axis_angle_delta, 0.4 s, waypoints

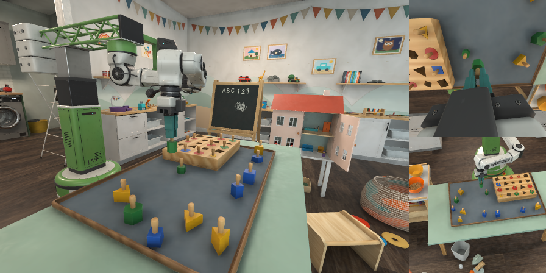R 793 -234 906, 1 0 -100, 14 -99 0, 12. Base. Camera 1152 -731 1050, -41 88 -24, 90 43 3

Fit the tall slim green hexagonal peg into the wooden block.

position: 1.7 14.6 0.1; rotation: 0.00 0.01 -1.00 14.8; gripper: 0.0
base: 0.0 0.0 0.0
